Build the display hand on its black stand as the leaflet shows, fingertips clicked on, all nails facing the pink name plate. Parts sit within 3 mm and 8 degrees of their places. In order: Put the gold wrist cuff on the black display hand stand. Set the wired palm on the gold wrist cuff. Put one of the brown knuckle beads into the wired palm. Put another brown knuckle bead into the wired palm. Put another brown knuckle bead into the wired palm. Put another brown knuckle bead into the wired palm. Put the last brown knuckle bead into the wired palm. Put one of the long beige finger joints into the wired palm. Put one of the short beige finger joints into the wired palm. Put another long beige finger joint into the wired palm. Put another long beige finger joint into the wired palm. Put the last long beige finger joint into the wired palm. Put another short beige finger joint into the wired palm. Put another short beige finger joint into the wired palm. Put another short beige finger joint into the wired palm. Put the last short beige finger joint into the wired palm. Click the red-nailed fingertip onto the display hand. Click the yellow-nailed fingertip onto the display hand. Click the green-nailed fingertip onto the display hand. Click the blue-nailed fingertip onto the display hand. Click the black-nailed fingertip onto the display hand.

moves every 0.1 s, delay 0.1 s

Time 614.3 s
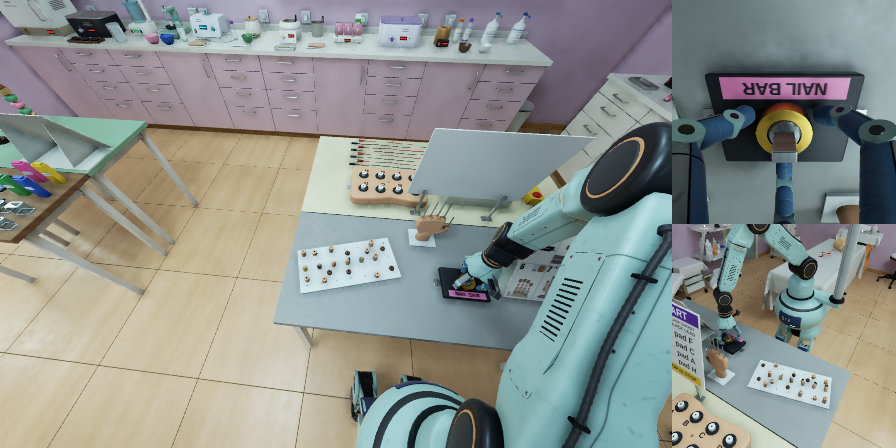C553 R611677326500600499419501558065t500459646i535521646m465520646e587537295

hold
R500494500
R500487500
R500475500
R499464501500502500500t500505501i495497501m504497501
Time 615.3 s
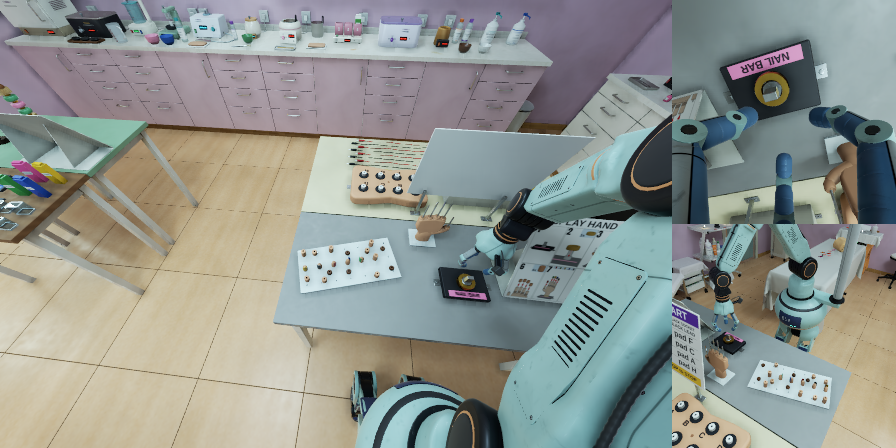C553 R606651333500600499443501583055t500464646i530517646m469518646e578523285

R485478524500538500500t500504500i497498500m504498500
R486480522501537500500i495498499m504497499
R486480522501537500500t500509498i489494496m511494497
R487481521500537500500t500502499i497498499m503498499
R487482520500537500500t500499501i502501501m499501501
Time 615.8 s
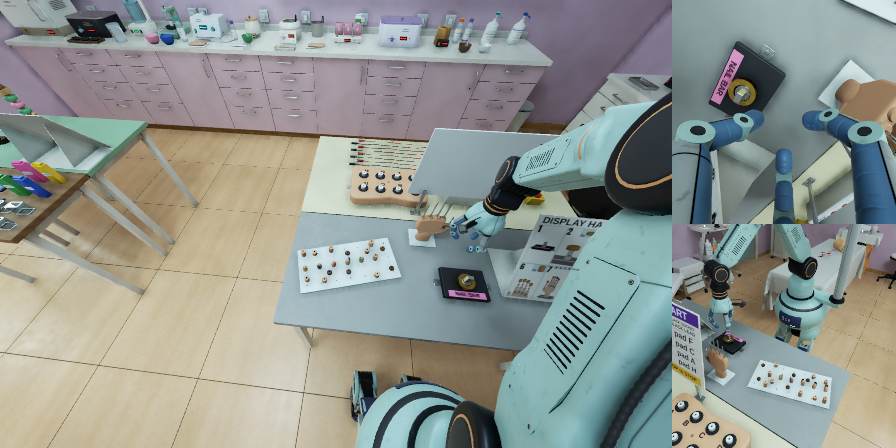C553 R598639345500600499510501599038t500472645i522513645m477514645e572521284

R487482520500537500500
R486481520500537500500
R487482520500537500500
R487482521501537500500
R486482523501537500500
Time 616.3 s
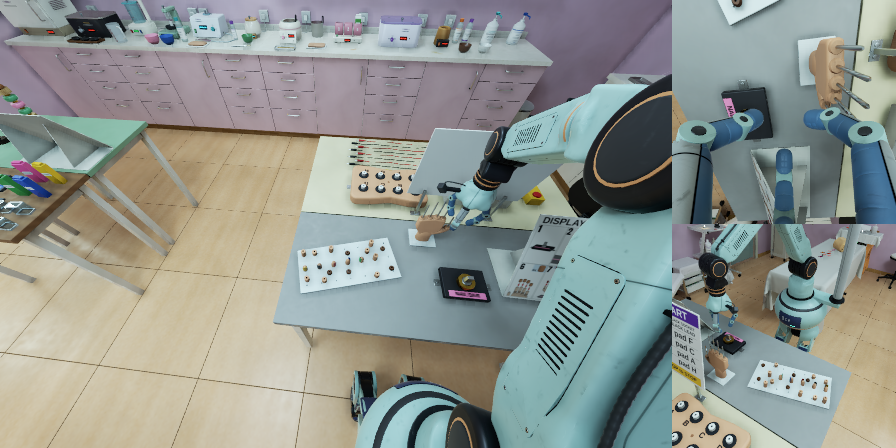C553 R591629356500600499572501569045t500469647i526515646m474515646e568521286

R484482524500536500500
R482482527500536500500
R481485529500536500500
R482496528500531500500
R484506524501524500500
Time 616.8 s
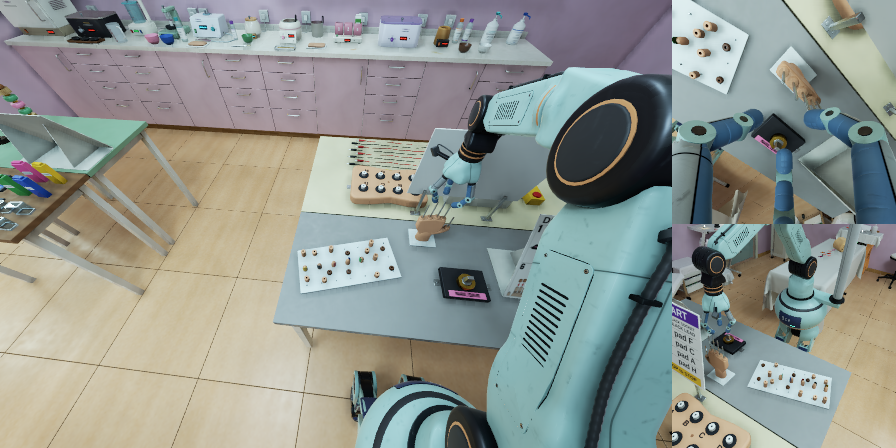C553 R581619370500600499600500509045t500469647i526515647m474515646e565524291

R490511515501515500500
R496510506500506500500
R499506501500502500500
R500502500
hold
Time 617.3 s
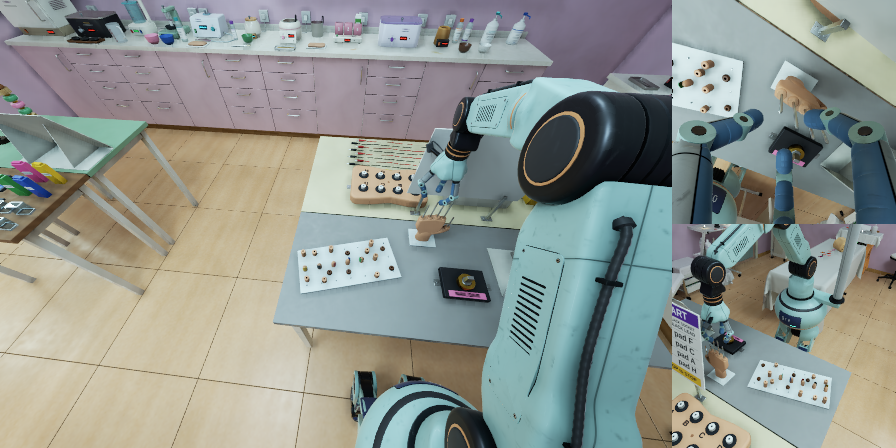C553 R577624375500600499600500490045t500469647i526515647m474515646e563530297

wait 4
R501500501
hold
R500500500
hold
R500501500
R500506500
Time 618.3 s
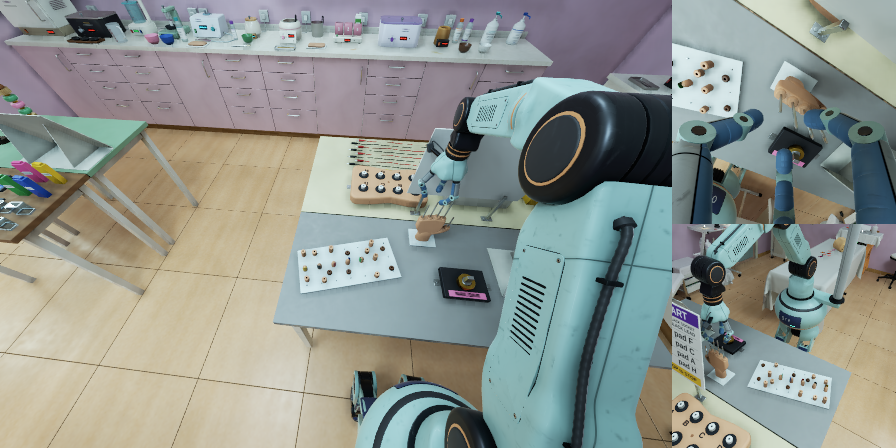C553 R578624376500600500600500490045t500469647i526515647m474515646e563529297

R500512499
R499522499
R499532498
R500539499
R500540500
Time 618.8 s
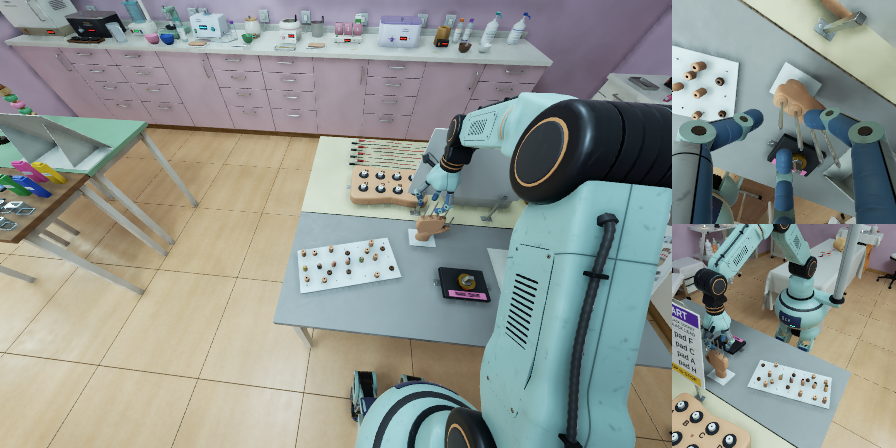C553 R577635375500600500600500490045t500469647i526515647m474516646e564532299

R500535499
R500528499
R500518500
R500512500
R500506500
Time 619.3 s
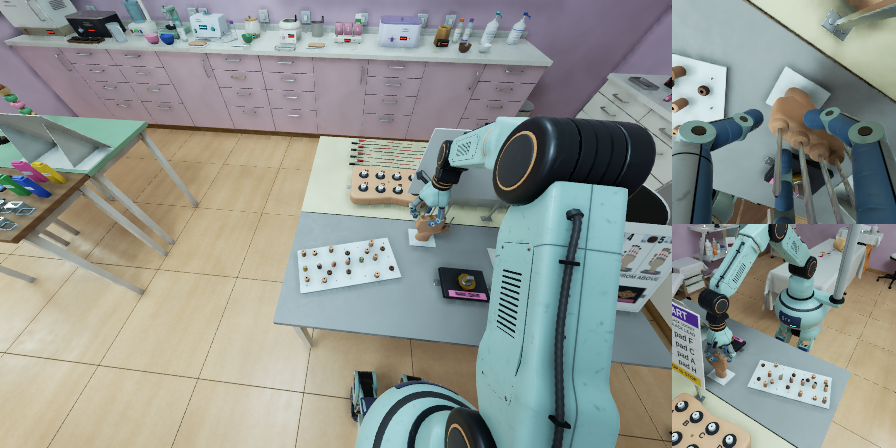C553 R578650375500600500600500490045t500469647i526515647m474516646e565539305

hold
hold
Rt500507500i495497500m505497500
Rt500513500i490494500m510494500
Ri490494500m510494500
Rt500506498i493496498m507496498
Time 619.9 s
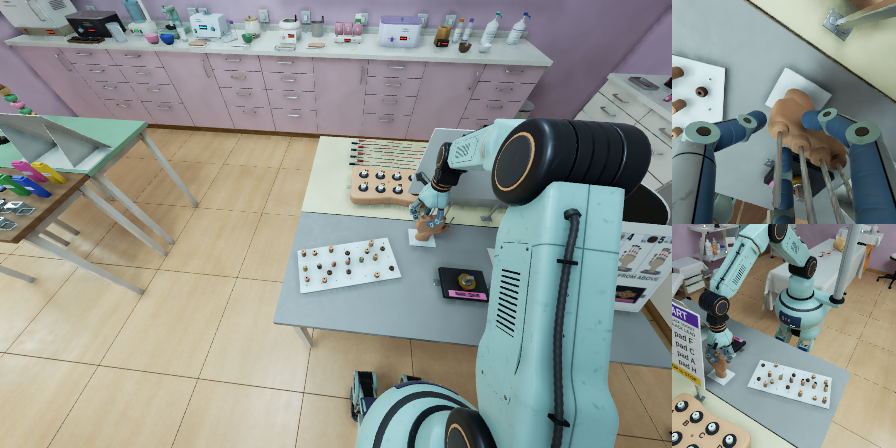C553 R578652375500600500600500490036t500475647i523513647m477513647e565540305

Rt500511494i485492492m515491492
R500501500t500517491i479488487m521488487
hold
Rt500518491i477487486m523487486
Rt500518491i476487485m524487485
Ri475487485
Rm525486485
R500499500
R500495500
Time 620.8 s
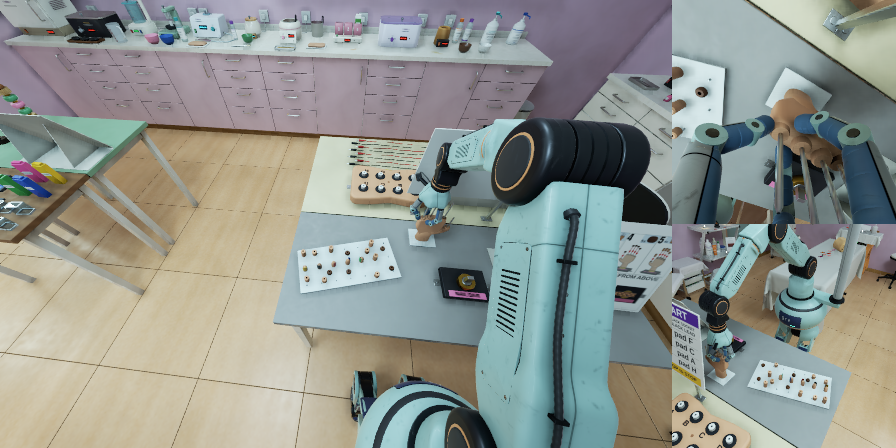C553 R578652375500600500600500490024t500481645i518510646m482510646e565540305

R500488500
R500477499501497500500
R502468497500492500500
R507468492500481500500
R512472487500471500500
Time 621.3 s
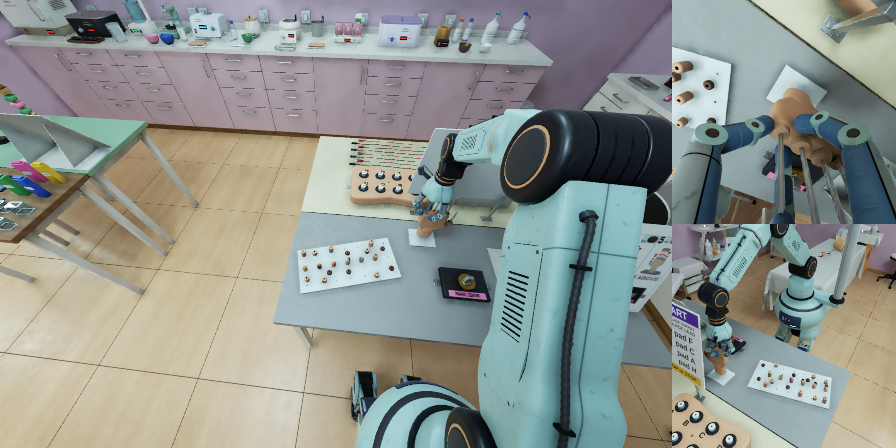C553 R578643375500600500600500496024t500481645i518510646m482510646e565535302

R514482482500467500500
R516490480500465500500
R516496480500465501500
R515499481500465501500
R514500482500465500500
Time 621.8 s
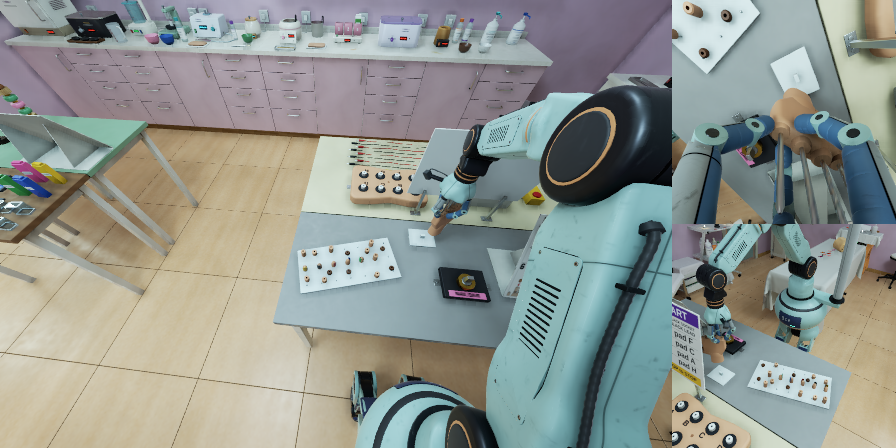C553 R585634365499600501585501553024t500481645i518510646m482510646e567527293

R514500483500465500500
R514499484500466500500
R513499483501466500500
R513500484501466500500m525487485
R513500484501465500500
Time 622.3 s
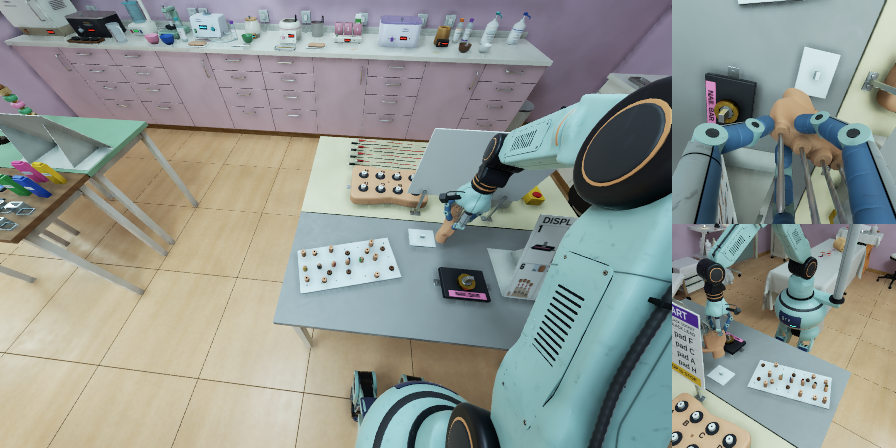C553 R592634357498600501540500591024t500481645i518510646m482510646e570523288

R513500484500465500500
R513499483500465500500
R513499483501466500500
R513499484501466501500
R513500483501465501500
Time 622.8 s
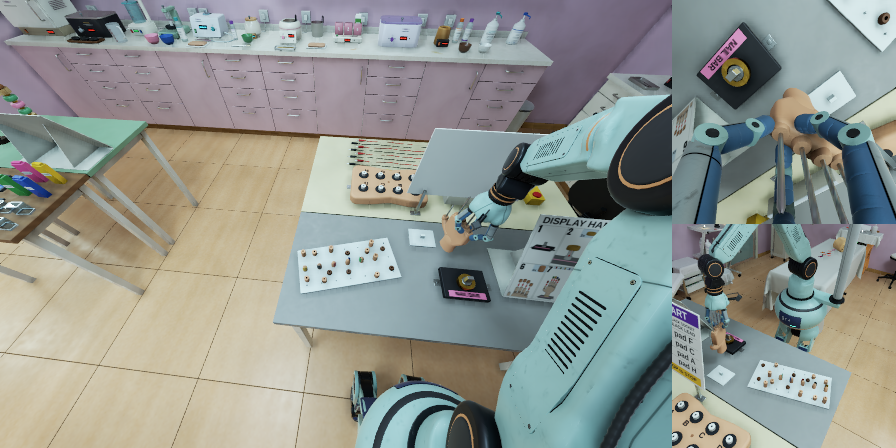C553 R600635347497600501470498595024t500481645i518510646m482510646e572520284

R514500483501465500500
R515500482501466500500
R515499480501465500500
R516500479501465500500
R518500478501467500500m526487484
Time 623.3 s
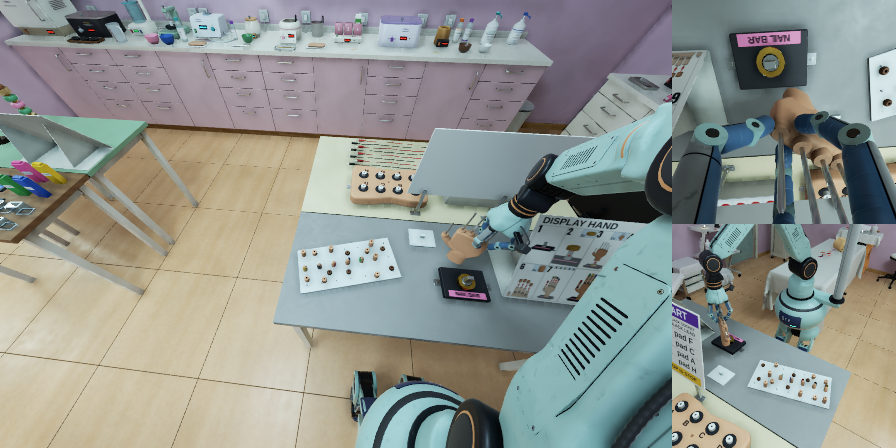C553 R608635337496600501418496557024t500481645i518510646m482510646e575518279

R517500478501471500500
R516499480501476500500
R512499485501485500500
R508500490500493500500
hold
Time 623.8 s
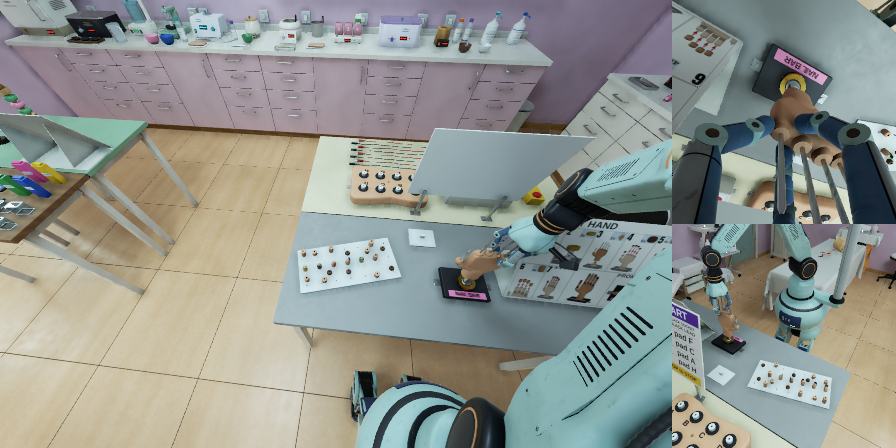C553 R617635327496600501401496512024t500481645i518510646m482510646e578516275

R501500499
hold
Ri474488484
hold
R500501500
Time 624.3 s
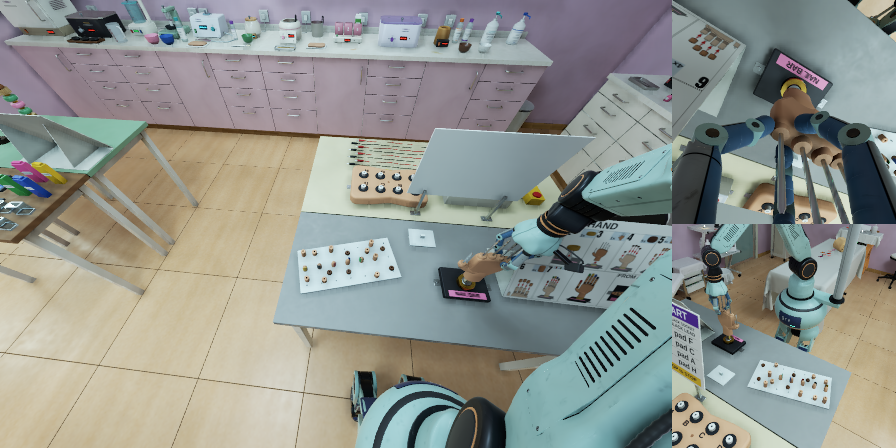C553 R618635326496600501401496511024t500481645i518510646m482510646e578516274

R500503500
R501503500500501500500
R501503500
R500503500
R500503500
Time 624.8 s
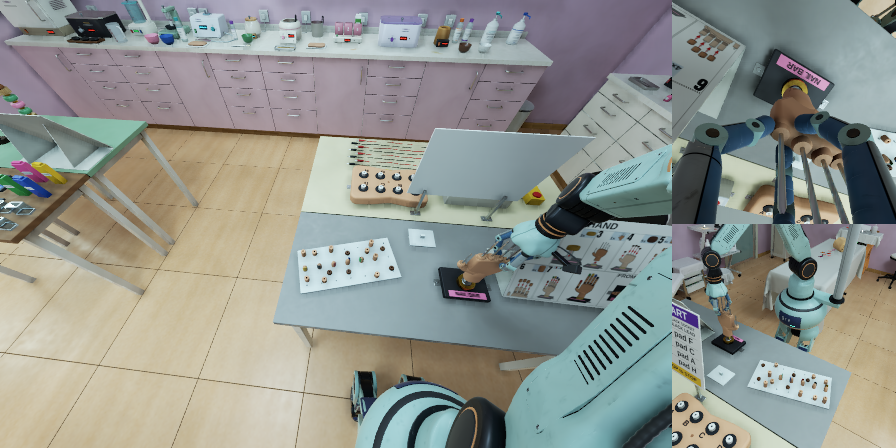C553 R618637326496600500401496512024t500481645i518510646m482510646e579517275

R500503501
R500504500
R500505500
R500505500
R500505500
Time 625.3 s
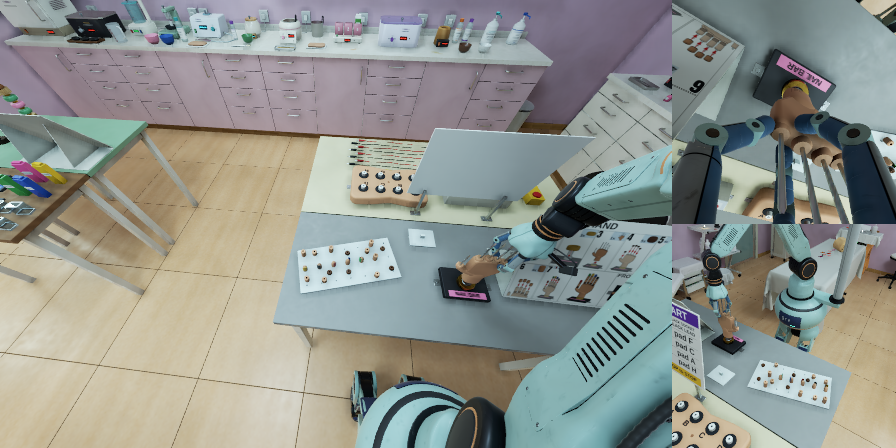C553 R618639326496600500401496512024t500481645i518510646m482510646e580518276

R500505500
R500505500
R500505500
R500505500
R500504500
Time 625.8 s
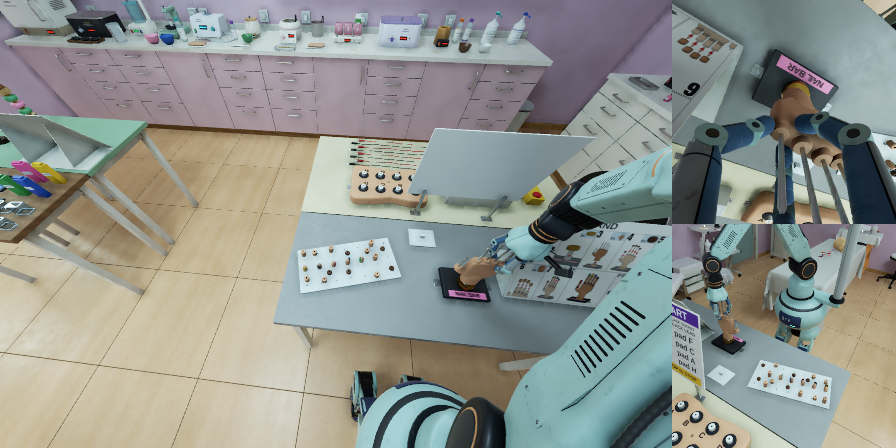C553 R618642326496600500401496512024t500481645i518510646m482510646e581519278

R500504500
R500504500
R500503500
R500503500
hold
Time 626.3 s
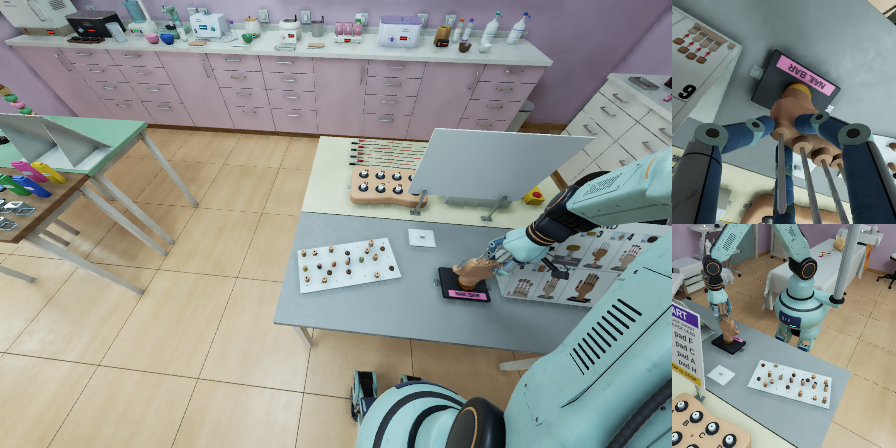C553 R618645326496600501401496512024t500481645i518510646m482510646e582520279

R500500500
hold
hold
Rt500516492i474488484m526487483
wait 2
R499500500t500516493i475489485m525488485
R499500499t500508497i487494494m513494494
Rt500499500i500500501m500500501
Rt500498500i502501500m498501500
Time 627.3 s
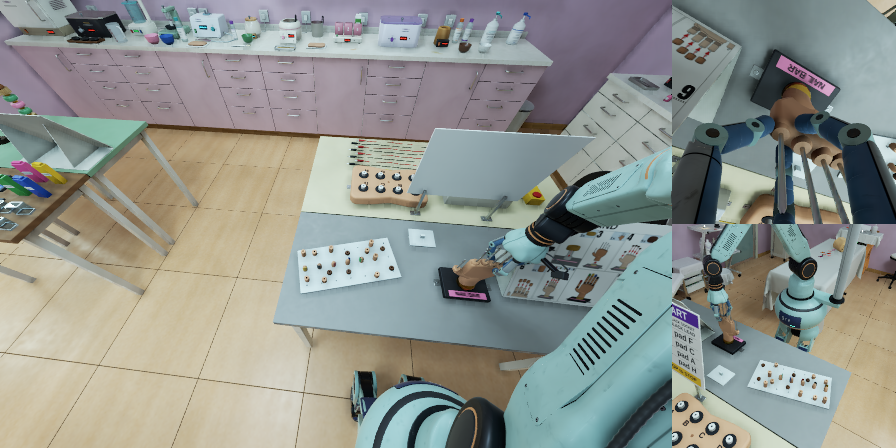C553 R618645326496600501401496512024t500481646i518510646m482511646e581520279

Rt500496500i503502500m497502500
Rt500491500i507504499m493504499
Rt500490501i508505500m492505500
Rt500493500i505504500m495503500
Rt500497501m498501501
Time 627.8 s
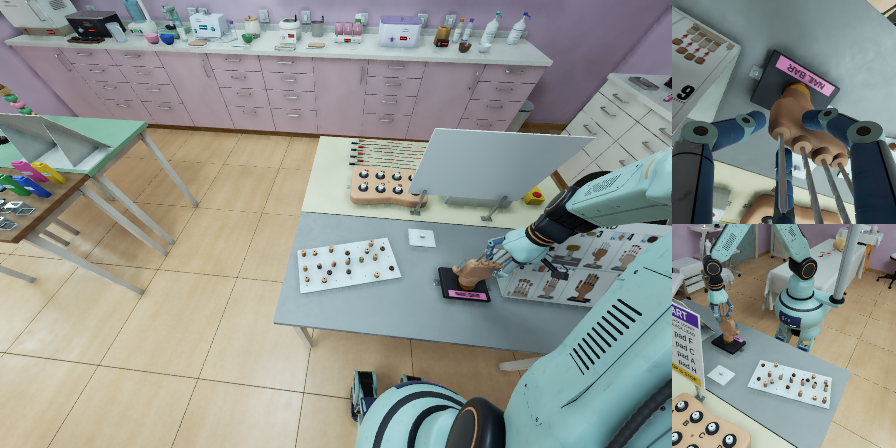C553 R618645326496600501401496512041t500472646i525514646m476514646e582520279

R500497500
R500492500
R500482500
R500471501
R500460501
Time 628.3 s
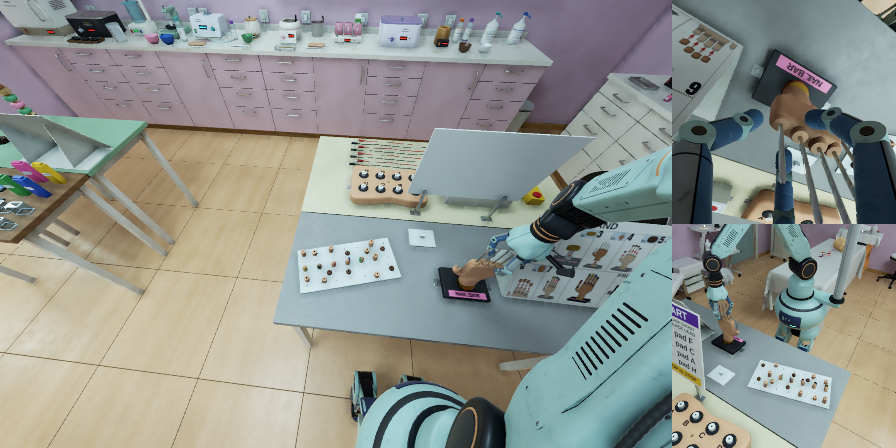C553 R618639325496600501401496512046t500469647i527516646m473515647e580519277

R500452500
R500449500500503500500
R499448501499506500500t500502500m501499500
R495452502499509500500t500506500i492495501m505497500
R490460503499512500500
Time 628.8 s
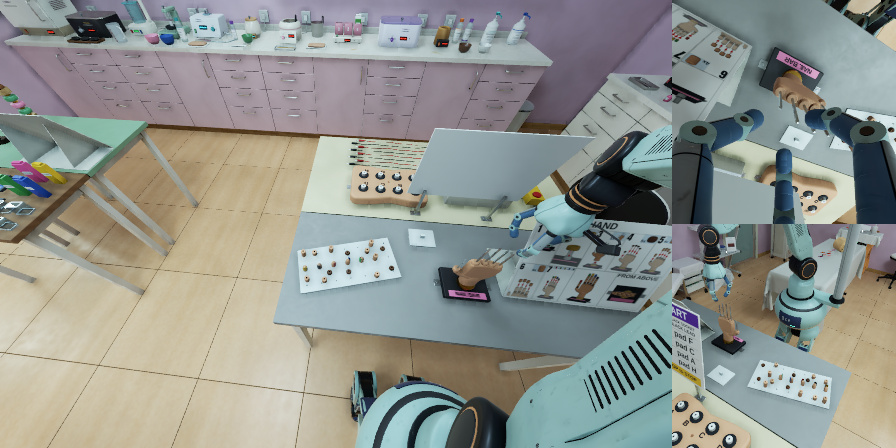C553 R617612326497600501402497518045t500470647i527516646m474515647e572511266

R482476504499514500500t500506500i496498500m505497500
R474493506499515500500i498499500
R467511507499519500500t500506498i493496497m507496497
R463525508499524500500t500501500i499499500m501499500
R462533509499528500500t500506498i494496497m507496497
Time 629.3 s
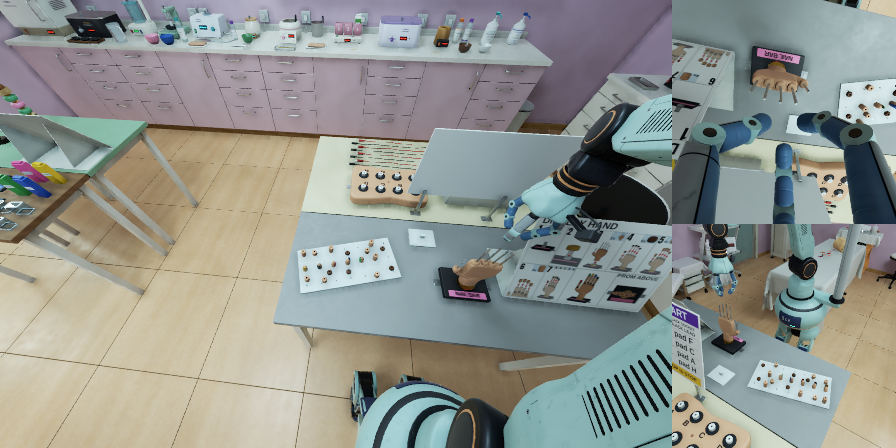C553 R604607329498600500412498548026t500479646i518511646m482510646e565508262

R463536508500530500500t500499501i501500501m499501501
R464537507500531500500i501501501
R464538507500532500500t500498501
R464539508499533500500
R464539508499534500500
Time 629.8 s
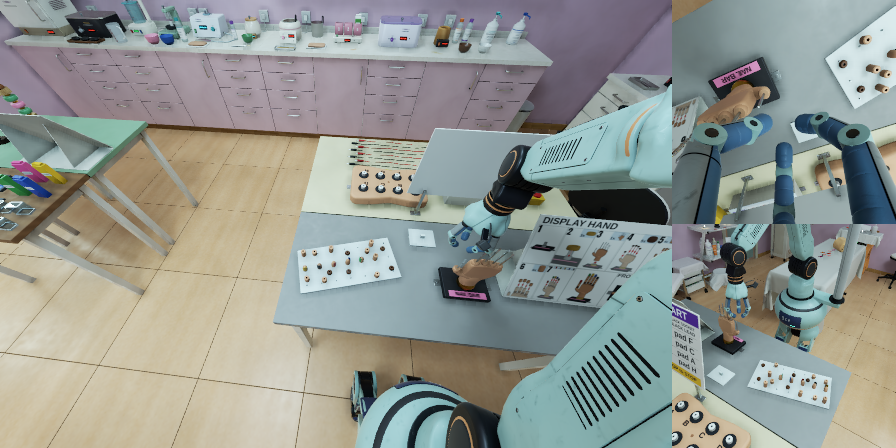C553 R584627333499600500452499588027t500479647i518511647m482511646e563510268

R464538507500533499500
R464538507501531499500
R465538507501530500500
R465538507500529500500
R466538507500525500500
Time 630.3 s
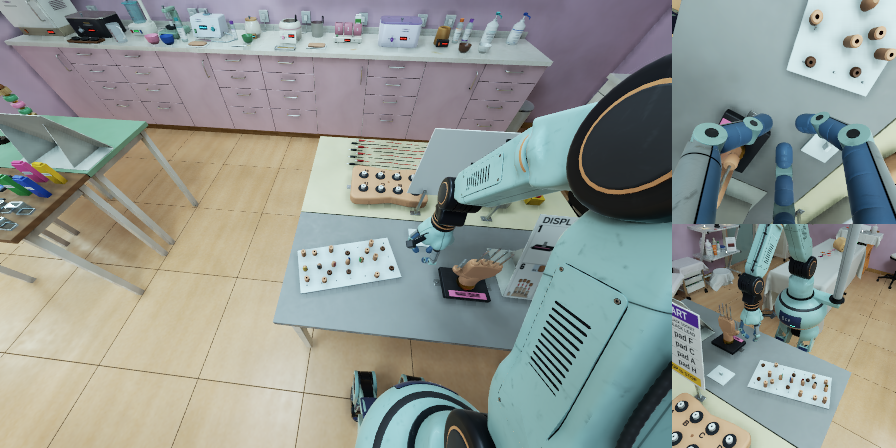C553 R565649337500600500510500600027t500479647i518511647m481511646e559517282

R467538507501522500500
R473534506501518500500
R480530504501513500500
R489522503501508501500
R495515501500504501500
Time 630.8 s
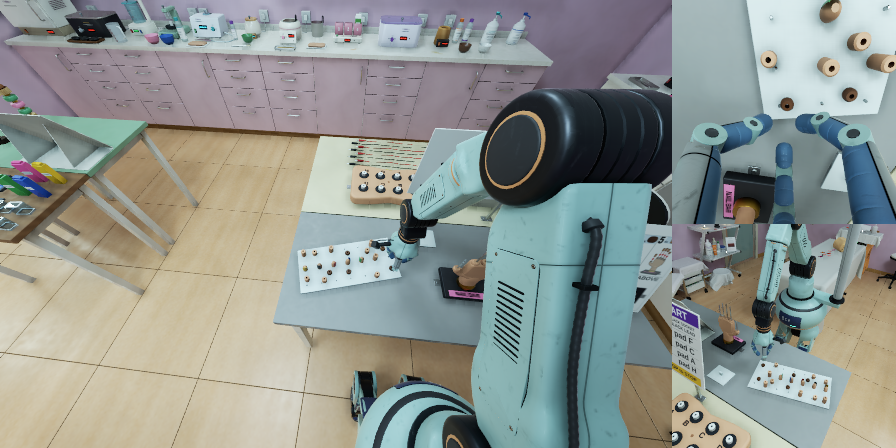C553 R550667340501600500542500591027t500479647i518511647m481511646e552529296

R499508500
hold
hold
R500501500
R500505501
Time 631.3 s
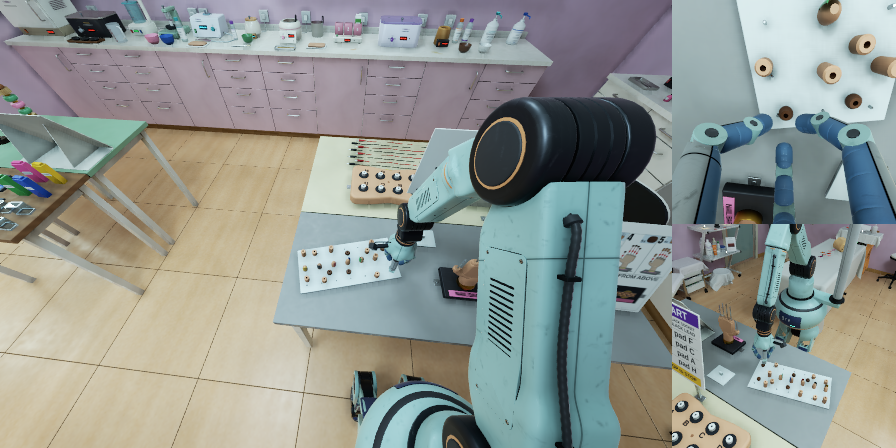C553 R549670340500600500544501590027t500479647i518511647m481511646e552531299

R500510502501500500500
R500517502
R500521501
R500517500
R500511500
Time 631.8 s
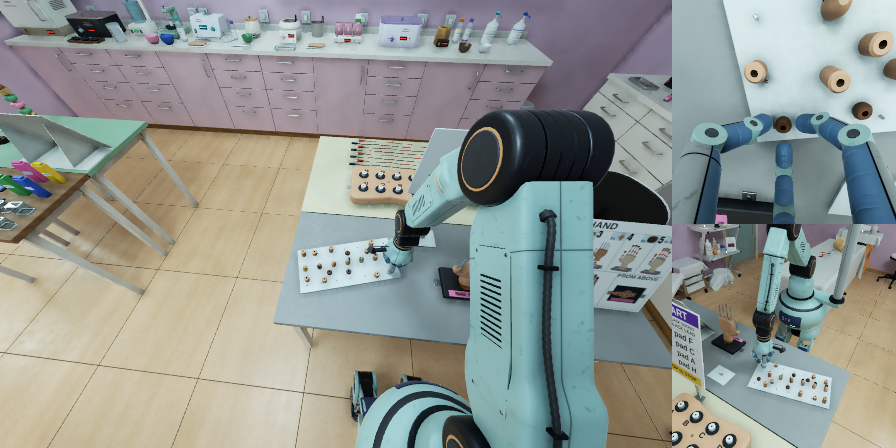C553 R549678341500600500544500590027t500479647i518511647m481511646e552536303

R500506500
hold
hold
Rt500505500i496497500m504498500
hold
Rt500505500i496497500m504498500
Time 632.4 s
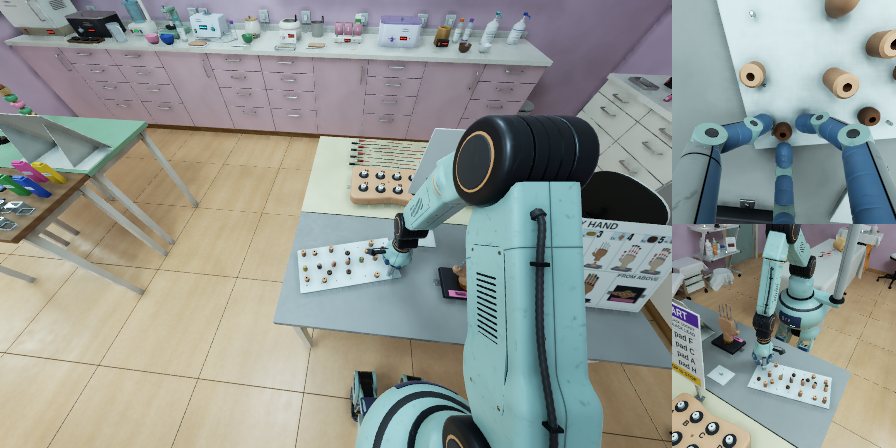C553 R549680341500600500544500590026t500480647i518511647m482511646e551539305

Rt500505500i495497500m504497500
Rm504497500
Rt500502499i497499499m502499499
Rt500505497i494497496m506497496
R501501500t500507496i491495494m509495494
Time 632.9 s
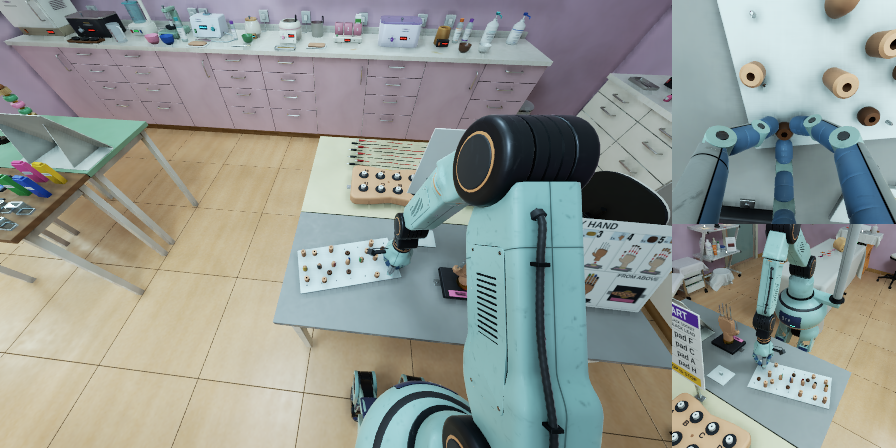C553 R549680341500600500544500590015t500485647i513507647m486508647e551539305

Rt500507496i491495494
R500500500i491495495m509494495
hold
Rt500507497
hold
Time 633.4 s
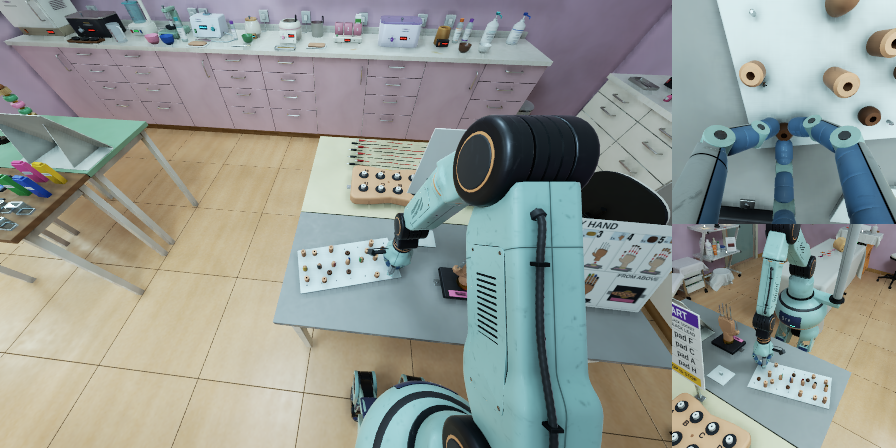C553 R549680341500600500544500590013t500486646i512506645m487508646e552539305

R500499500
R500495500
R501490499500499500500
R505480498500497500500
R510472497500494500500
